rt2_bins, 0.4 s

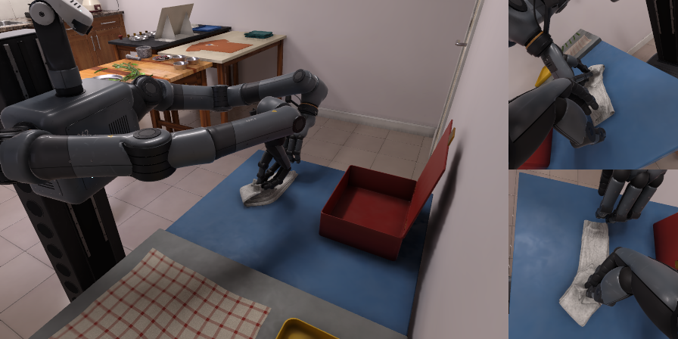R 490 183 47, -42 -40 -82, 58 58 -57, 0, tips 15 41 123, 24 51 125, 6 52 125, -13 48 121. L 538 346 59, 0 -6 -100, 15 99 -6, 36, tips 17 -21 123, 26 -73 125, 6 -73 125, -15 -73 121. Base. Camera 768 -577 589, -31 79 -53, 93 36 -2

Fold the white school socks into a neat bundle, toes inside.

0 132 132 126 138 116 128 240 125 98 139 130 151 134 128 144 131 127 137 128 128 128 128 128 128 128 160 128 128 128 128 128 128 128 128 128 128 128 128 128 128 128
